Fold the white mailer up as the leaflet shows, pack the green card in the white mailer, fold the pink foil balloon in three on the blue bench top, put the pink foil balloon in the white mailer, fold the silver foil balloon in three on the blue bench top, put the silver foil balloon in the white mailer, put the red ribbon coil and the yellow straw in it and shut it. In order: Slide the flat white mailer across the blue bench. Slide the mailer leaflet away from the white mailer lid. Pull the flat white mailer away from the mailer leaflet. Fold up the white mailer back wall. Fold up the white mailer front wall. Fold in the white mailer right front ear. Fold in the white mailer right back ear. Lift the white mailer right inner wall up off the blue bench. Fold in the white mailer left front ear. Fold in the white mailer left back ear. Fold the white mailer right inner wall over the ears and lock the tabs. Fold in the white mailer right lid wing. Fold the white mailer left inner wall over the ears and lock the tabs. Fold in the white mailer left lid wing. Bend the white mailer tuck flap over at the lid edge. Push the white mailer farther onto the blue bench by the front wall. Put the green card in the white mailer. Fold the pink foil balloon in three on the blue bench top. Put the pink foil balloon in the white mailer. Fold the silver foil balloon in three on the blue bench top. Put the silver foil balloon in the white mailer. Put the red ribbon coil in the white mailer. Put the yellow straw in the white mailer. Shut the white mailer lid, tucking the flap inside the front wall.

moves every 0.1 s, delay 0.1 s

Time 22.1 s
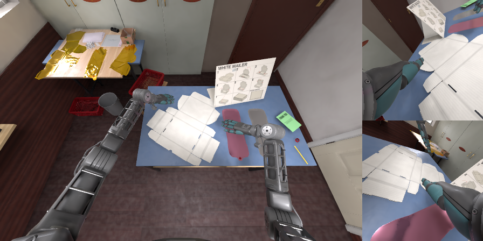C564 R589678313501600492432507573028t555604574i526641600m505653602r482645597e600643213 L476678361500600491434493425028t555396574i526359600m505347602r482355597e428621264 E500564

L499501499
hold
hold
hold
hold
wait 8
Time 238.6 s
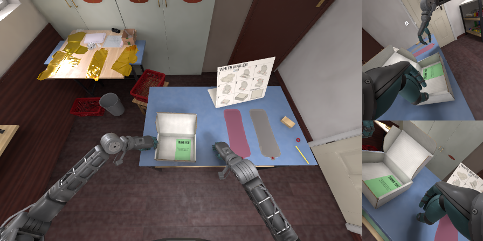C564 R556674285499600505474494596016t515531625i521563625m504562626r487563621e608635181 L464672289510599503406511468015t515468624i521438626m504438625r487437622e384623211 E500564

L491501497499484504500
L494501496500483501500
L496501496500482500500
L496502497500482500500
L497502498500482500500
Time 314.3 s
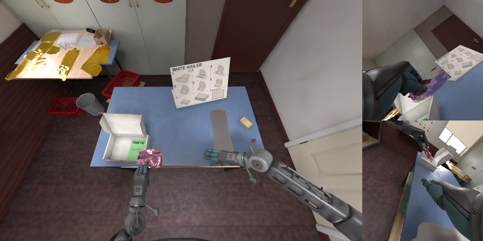C564 R562680274500600500405500530028t556604575i527644596m504651606r483644598e642604205 L463667265499564577501577436000t516450624i516433625m506455567r490459560e413617147 E500564

B500560500
B500555500
B500549500
B500542500
B500534500
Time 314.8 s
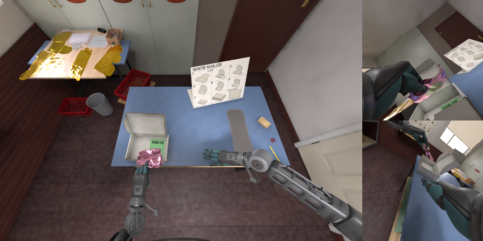C564 R562680274500600500405500530028t556604575i527644596m504651606r483644598e642604205 L463667265499564577501577436000t516450624i516433625m506455567r490459560e413617147 E500564

B500525500
B500516500
B500508500
hold
hold
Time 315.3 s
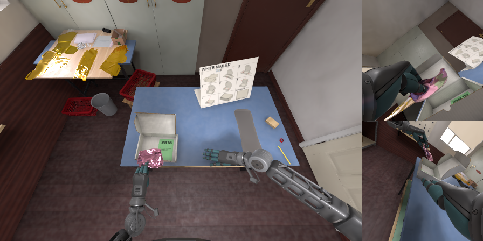C564 R562680274500600500405500530028t556604575i527644596m504651606r483644598e642604205 L463667265499564577501577436000t516450624i516433625m506455567r490459560e413617147 E500564

hold
hold
hold
L497502520500501500500
L495504541500503500500
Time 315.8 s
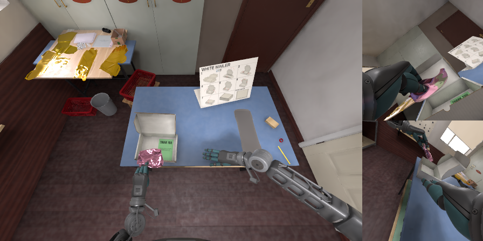C564 R562680274500600500405500530028t556604575i527644596m504651606r483644598e642604205 L463667265499564577501577436000t516450624i516433625m506455567r490459560e413617147 E500564

L494504551500504500500e510528523
L494506547500504500500e511526523
L495513535499502500500i500501500e510523522
L497519526498501500500t499497499i500502500e507518520
L500524518497500501500t499498499i500501500
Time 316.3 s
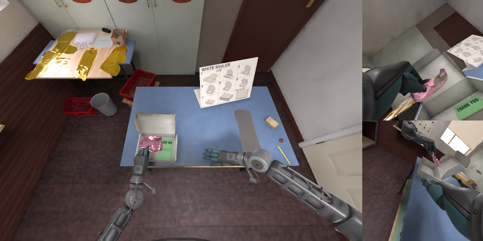C564 R562680274500600500405500530028t556604575i527644596m504651606r483644598e642604205 L461671287503564576498576436000t516450624i516433625m506456567r490459560e417630159 E500564

L501526514495500501500
L501525510492500500500
L500522507490500500500
L500517503490500501500e537506493
L500512501491500501500e532504494
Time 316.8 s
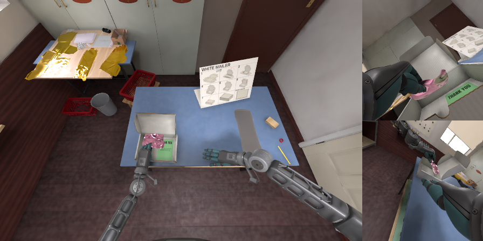C564 R562680274500600500405500530028t556604575i527644596m504651606r483644598e642604205 L461684294503573569497569427000t516450623i516434625m506456567r490459560e426637164 E500564

L499509501492499500500
L499507503490500500500
L500508502486500501500
L498512499483500502500
L500513497482500501500
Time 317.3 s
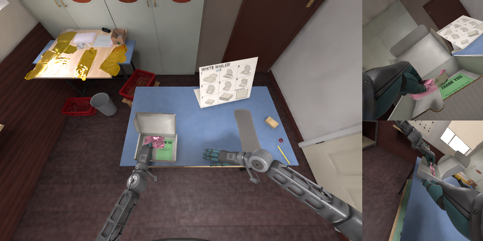C564 R562680274500600500405500530028t556604575i527644596m504651606r483644598e642604205 L461689295502584554497554416000t516450623i516434625m506456567r490459560e423638168 E500564

L502512496481500500500
L500512498482500500500
L499509499487500501500t500498499i500502499
L500504499493500500500t500497499
Lt500499500i500501500
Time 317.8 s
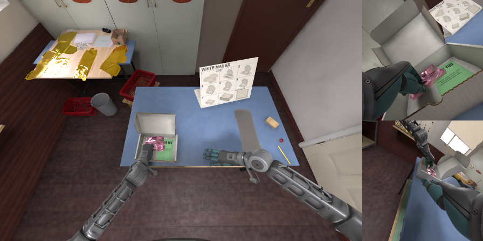C564 R562680274500600500405500530028t556604575i527644596m504651606r483644598e642604205 L460696292501597526496526404000t516450623i516434625m506456567r490459560e408637182 E500564

L500499500500500500500
L500499500
hold
hold
hold
L500500501499500500500
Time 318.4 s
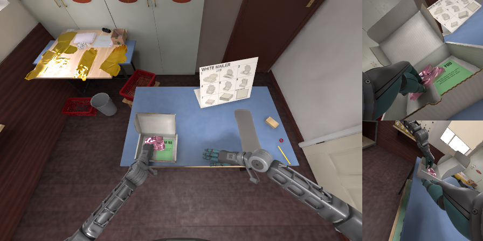C564 R562680274500600500405500530028t556604575i527644596m504651606r483644598e642604205 L461696292501597524496524403000t516451624i516434625m506456567r490459560e407637183 E500564

L500500501498500500500t499505501i500499500m500500502r500500502
L500500501497500500500t499515501m500499503r500501504
L500500501497500500500t499523501i500498501m500501506r500501505
L501500500497500500500t500517499m500501505r500501504
L500500500497500500500t500512499
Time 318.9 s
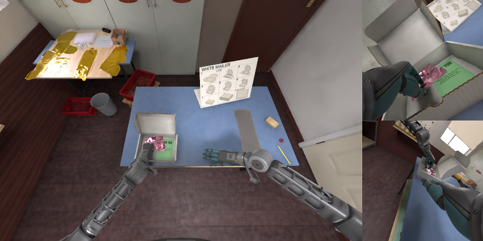C564 R562680274500600500405500530028t556604575i527644596m504651606r483644598e642604205 L461696292501598521496521402003t515462625i516433625m506456570r490460564e406638185 E500564

L500499501497500500500m500500502r500500501
L500498501497500500500
L500492501497500500500
L500486501496500500500
L500481501496500501500
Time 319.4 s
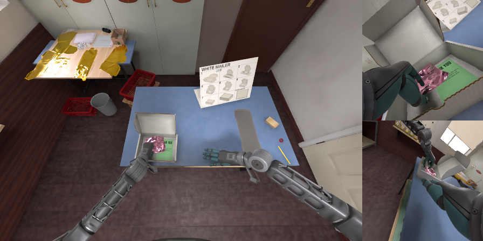C564 R562680274500600500405500530028t556604575i527644596m504651606r483644598e642604205 L461695292501599515496515401015t515474624i516432626m506457574r490460566e405638188 E500564

L500476500496500501500
L500468499496500500500e489495511
L499461497496501500500
L495466494496505500500
L492478490497509500500
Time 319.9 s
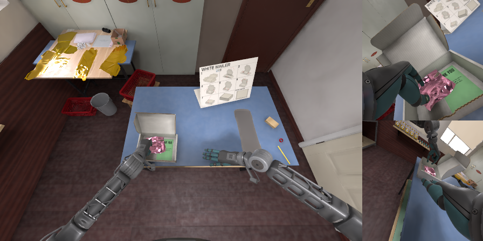C564 R562680274500600500405500530028t556604575i527644596m504651606r483644598e642604205 L460680291500600508495508400015t515474624i516432626m506457574r490460566e400636193 E500564

L489490486499513500500
L488497484500514500500
L492500490500510500500
L497500497
L501500500
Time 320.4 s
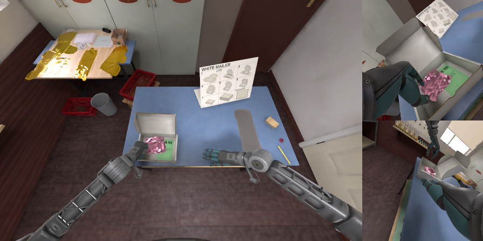C565 R562680274500600500405500530028t556604575i527644596m504651606r483644598e642604206 L456674285501600506476506403015t515474624i516432626m506457574r490460566e387624192 E500564

hold
hold
hold
B500498500
B500493500
